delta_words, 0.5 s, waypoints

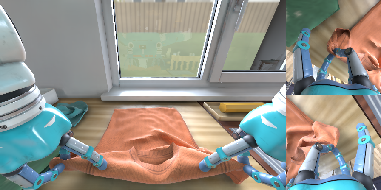R 187 195 112, 0 99 13, 0 13 -99, 0, tips 0 -6 119, 75 0 122, 0 3 119, -76 0 122. L -151 197 116, 0 99 13, 0 -13 99, 0, tips 0 9 121, 75 0 122, 0 -4 119, -75 0 122. Base. Head 0 25. Camera 284, 0 42 91, 100 0 0

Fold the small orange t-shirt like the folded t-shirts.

R down 26 near 23 tipaway 2t500522482i501500500m500470470r499500500 L left 1 down 25 near 21 tipaway 2t500475479i500500500m500530470r500500500 E500501
